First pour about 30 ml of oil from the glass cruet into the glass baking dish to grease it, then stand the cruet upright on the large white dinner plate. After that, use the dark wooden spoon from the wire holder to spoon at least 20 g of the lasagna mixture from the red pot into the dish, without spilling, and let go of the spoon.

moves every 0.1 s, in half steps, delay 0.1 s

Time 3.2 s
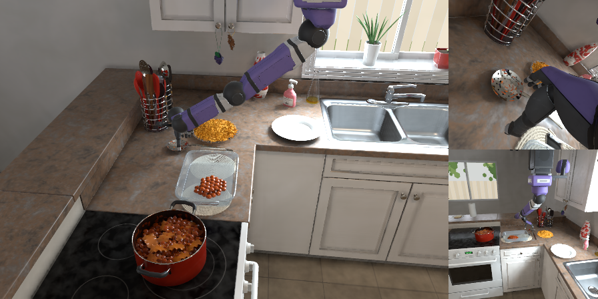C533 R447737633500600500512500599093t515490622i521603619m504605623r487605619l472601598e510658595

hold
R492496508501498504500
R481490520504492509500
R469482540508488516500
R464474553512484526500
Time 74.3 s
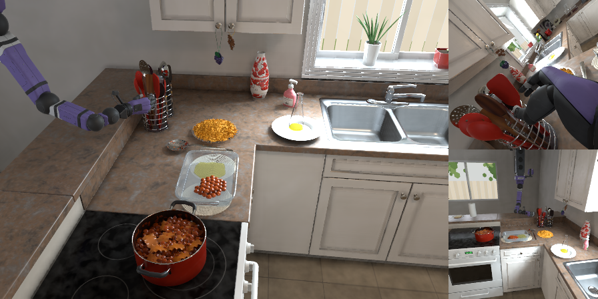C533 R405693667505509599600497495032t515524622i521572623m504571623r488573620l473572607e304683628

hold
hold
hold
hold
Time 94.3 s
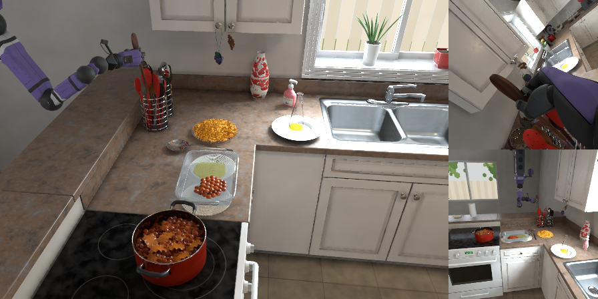C533 R400642683508509599600498492001t515538621i522554621m504553622r488553619l473554607e307681633

Rt503524489i498488495r500497499
hold
hold
hold
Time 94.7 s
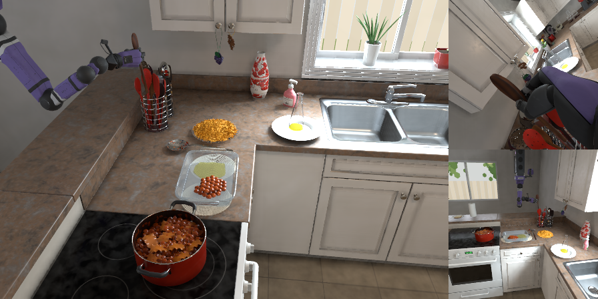C533 R400642683508509599600498492001t515538622i520554621m504553622r488553619l473554607e307681633

hold
hold
hold
hold
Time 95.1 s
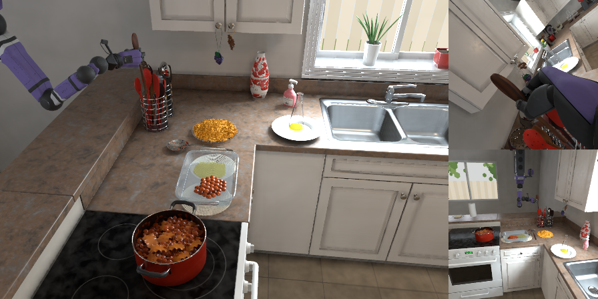C533 R400642683508509599600498492001t515538622i520555621m504553622r488553619l473554607e307681633

hold
hold
hold
hold
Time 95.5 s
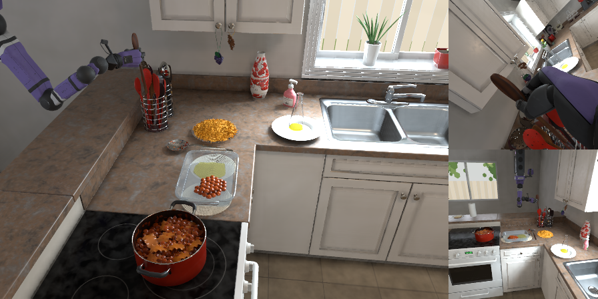C533 R400642683508509599600498492001t515538622i520555621m504553622r488553619l473554607e307681633

hold
hold
hold
hold
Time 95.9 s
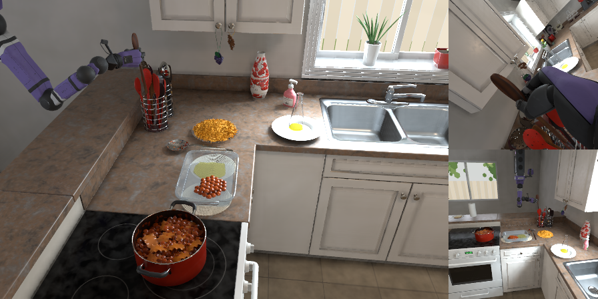C533 R400642683508509599600498492001t515538622i520555621m504553622r488553619l473554607e307681633

hold
hold
hold
hold
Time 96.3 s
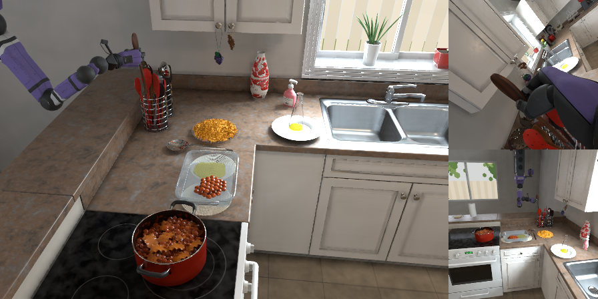C533 R400642683508509599600498492001t515538622i520555621m504553622r488553619l473554607e307681633

hold
Rt504524489m500496498
hold
hold
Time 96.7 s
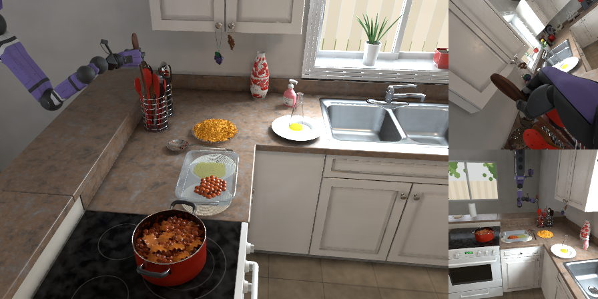C533 R400642683508509599600498492001t515538622i520555621m504553622r488553619l473554607e307681633

hold
hold
hold
hold
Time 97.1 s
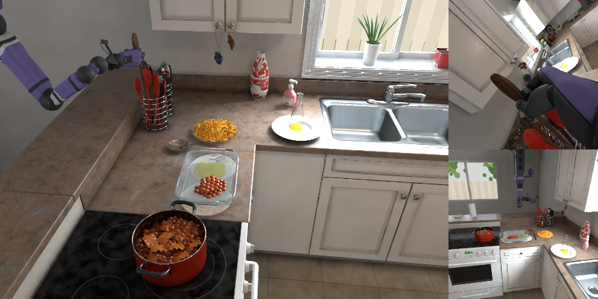C533 R400642683508509599600498492001t515538622i520555621m504553622r488552619l473554607e307681633

hold
hold
hold
hold
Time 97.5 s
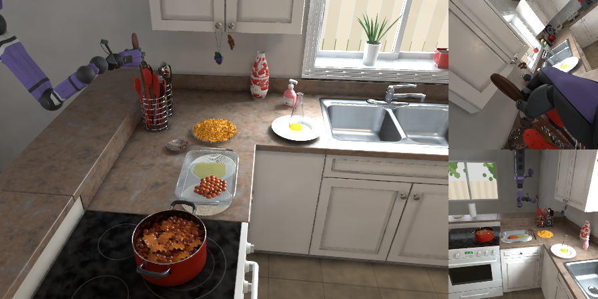C533 R400642683508509599600498492001t515538622i520555621m504553622r488552619l473554607e307681633

hold
hold
hold
hold
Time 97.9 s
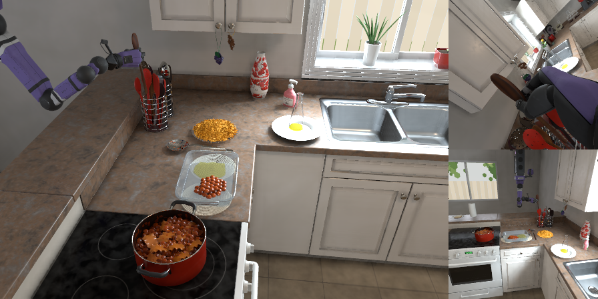C533 R400642683508509599600498492001t515538622i520555621m504553622r488552619l473554607e307681633

hold
hold
hold
hold
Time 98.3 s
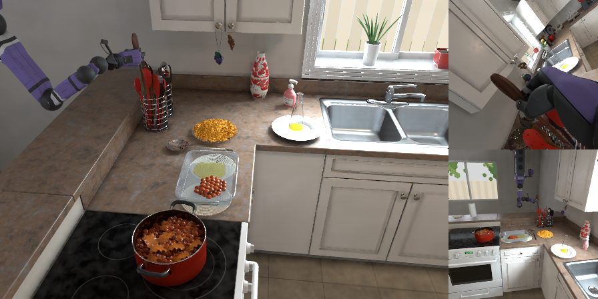C533 R400642683508509599600498492001t515538622i520555621m504553622r488552619l473554607e307681633

hold
hold
hold
hold
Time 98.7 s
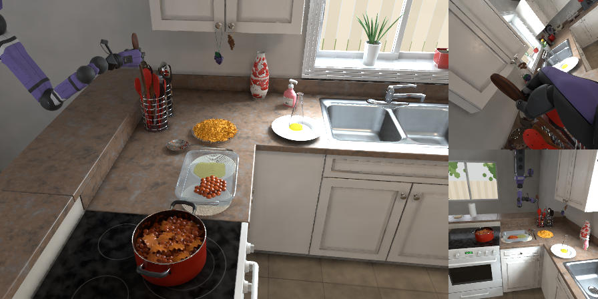C533 R400642683508509599600498492001t515538622i520555621m504553622r488552619l473554607e307681633

hold
R497498479500504500500
R495496455500508500500
R490496432500512500500t505524488m500497498r500498499
